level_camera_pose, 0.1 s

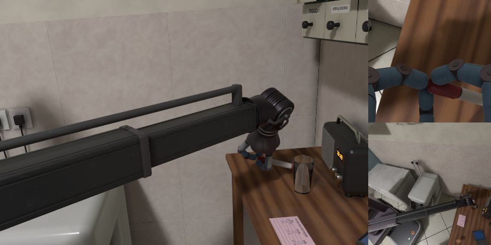R 193 422 910, -6 84 55, 98 16 -14, 11, tips 0 -11 128, 13 3 129, -15 4 130. Camera 488, -2 30 95, 100 7 0
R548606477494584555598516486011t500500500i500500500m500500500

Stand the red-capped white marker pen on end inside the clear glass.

R548600480491574566592531478000i489500495m511498493
